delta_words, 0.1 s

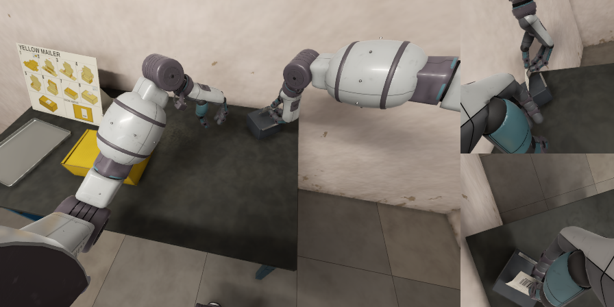R 176 570 624, -35 64 69, 29 77 -57, 0, tips 22 48 152, 30 64 154, 6 64 154. L -62 543 528, 1 100 0, -87 1 -50, 24, tips 21 -36 154, 29 -80 154, 6 -80 155. Base. Head 11 54. Camera 1518, 0 81 58, 100 0 0

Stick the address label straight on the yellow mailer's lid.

R up 49 away 1t501508498i500495498m500497499 L right 0t500500500i500500500m500500500 B500500500
